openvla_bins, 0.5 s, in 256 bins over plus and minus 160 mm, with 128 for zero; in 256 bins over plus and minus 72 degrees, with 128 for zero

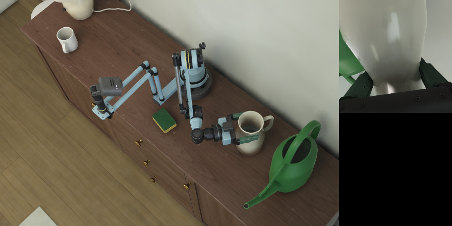R 317 50 1918, 98 -18 2, -17 -87 47, 89. Camera 1909, -11 -47 -87

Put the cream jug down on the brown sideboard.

129 132 135 126 129 126 214
